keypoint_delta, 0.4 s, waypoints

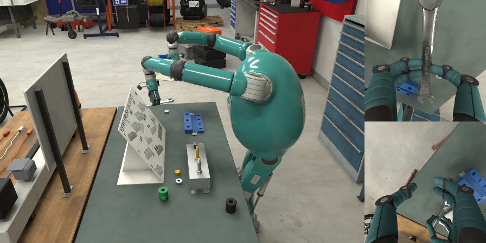R -70 652 1704, 0 100 -1, 71 0 -70, 34, tips 0 -26 145, 12 25 147, -12 25 147. L -180 735 1507, 7 99 -12, -41 14 90, 12, tips 0 17 130, 12 -13 131, -12 -13 131. Base. Camera 830, -2 49 87, 100 4 0

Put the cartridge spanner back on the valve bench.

R500500500504499496498500502t500500500i500499500m500499500 L475569496498498489475502508t500487492i500513492m500512493 B500500500
